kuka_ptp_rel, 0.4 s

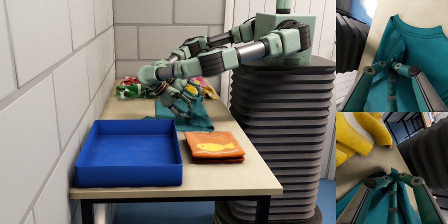R joints 72 20 -94 70 -116 143 59, 372 -126 36, -82 -3 -57, -29 88 38, 3, tips 0 -5 146, 9 6 145, -9 8 146. L joints 77 19 -96 55 -121 141 40, 455 166 38, -70 -2 -71, 38 83 -40, 2, tips 0 7 147, 7 -7 147, -9 -6 146. Torso joints 322. Base. Camera 619 1540 506, -6 -95 -31, -100 6 1

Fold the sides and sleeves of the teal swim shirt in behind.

R: PTP_REL {A1 -1.00, A2 1.56, A3 2.83, A4 4.78, A5 -0.72, A6 -1.71, A7 4.98}
R: GRIP(43.0)
L: PTP_REL {A1 -1.31, A2 5.42, A3 5.77, A4 13.49, A5 -0.47, A6 -2.34, A7 10.64}
L: GRIP(46.5)
